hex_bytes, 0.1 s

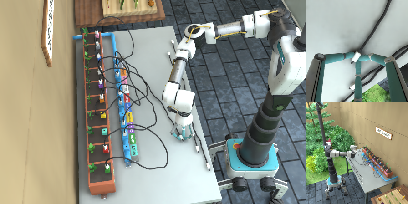R 146 1483 952, 1 100 -3, 91 0 41, 7, tips 0 -13 198, 2 8 196, -5 7 197. Base. Camera 2294, 0 78 62, 100 0 0

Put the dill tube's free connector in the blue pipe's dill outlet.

8087FC7FF8087297A3D5D80080E7F38008008008117EF7F2800800800
